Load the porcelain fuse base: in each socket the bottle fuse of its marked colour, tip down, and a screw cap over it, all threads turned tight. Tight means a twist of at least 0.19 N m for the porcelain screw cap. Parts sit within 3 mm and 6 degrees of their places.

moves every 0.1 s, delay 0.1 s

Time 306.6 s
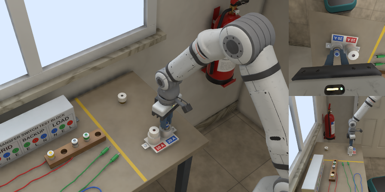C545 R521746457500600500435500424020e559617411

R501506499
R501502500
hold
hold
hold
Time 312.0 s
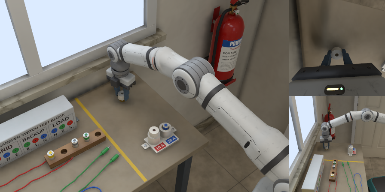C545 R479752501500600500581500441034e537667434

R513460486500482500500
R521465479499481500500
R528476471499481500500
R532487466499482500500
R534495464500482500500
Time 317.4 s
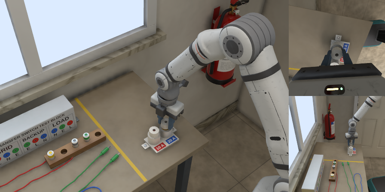C545 R521746457500600500571500430034e559617411

R500501500500558499500
R501501500500558499500
R501501500500558499500
R501501500500559499500
R501501500499559499500
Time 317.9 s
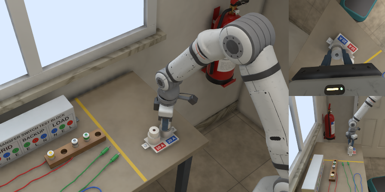C545 R521746457499600500475500403034e559617411

R501501500499558499500
R501501500499558499500
R501501500499558499500
R501501500499559499500
R500501500499559499500
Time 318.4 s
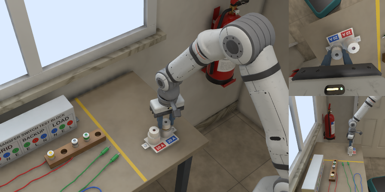C545 R521746457499600501404500473034e559617411

R500501500499558499500
R500501499499558499500
R500501499499558499500
R500501499499559500500
R500501500499559500500
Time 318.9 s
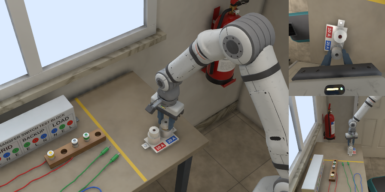C545 R521746457500600501428499570034e559617411

R500501500499558500500
R500501500499558500500
R500501500499558500500
R500501500499559500500
R500501500499555500500
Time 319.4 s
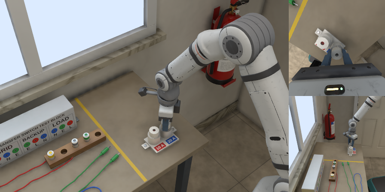C545 R521746457500600501524499597034e559617411

R500501500499535500500
R500500500499514500500
hold
hold
R500500500500500500510
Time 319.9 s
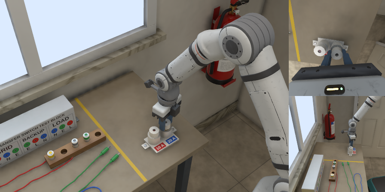C545 R521746457500600500562500578034e559617411

R500500500500500500508
hold
hold
R500500500499496500500
R500500500499477500500
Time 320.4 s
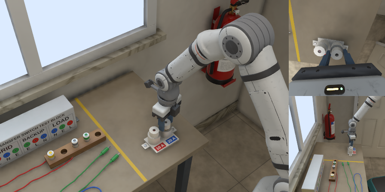C545 R521746457500600500562500579042e559617411

R500500500500456500500
R500499500500445501500
R500499500500443501500
R500500500500443500500
R500500500500442500500
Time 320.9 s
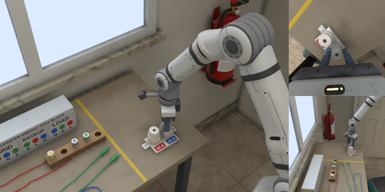C545 R521746457500600500485500599042e559617411

R500500500499442500500
R501500500499443500500
R500500500500443500500
R500500500500443501500
R500499500500443501500
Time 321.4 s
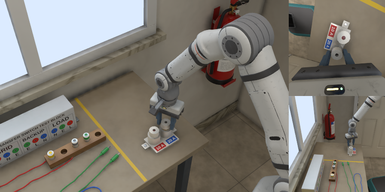C545 R521746457500600500407500538042e559617411

R500500500500443500500
R500500499500442500500
R500500499499442500500
R501499500499443500500
R500500501500443500500
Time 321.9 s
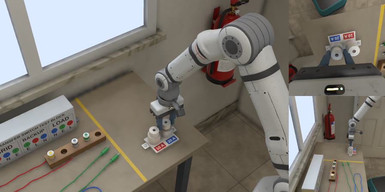C545 R521746457500600500420500440042e559617411

R500500500500443500500
R500500500500443500500
R500499500500443501500
R500500500500443501500
R500500500500443500500
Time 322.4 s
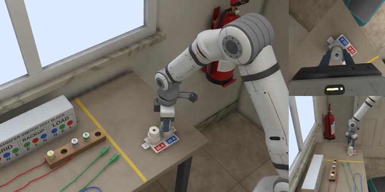C545 R521746457500600500509500400042e559617411

R500500500500442500500
R500500500499442500500
R501500500500443500500
R500500500500443500500
R500499499500443501500
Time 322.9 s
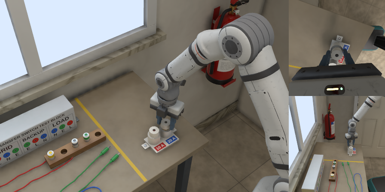C545 R521746457500600500590500457042e559617411

R500499500499443500500
R501500500500446500500
R500500500500465500500
hold
hold
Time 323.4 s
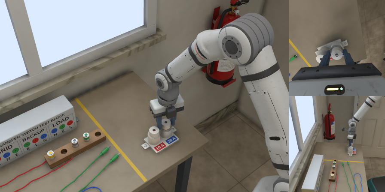C545 R521746457500600500593500536042e559617411

R500500500500500500460
R500500500500500500460
R500500500500500500460
R500500500500500500461
hold
hold
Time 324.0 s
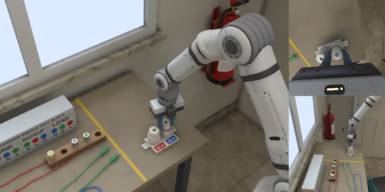C545 R521746457500600500593500537035e559617411

R500500500500504500500
R500500500500523500500
R500500500500544500500
R500500500500555500500
R500500500501557500500
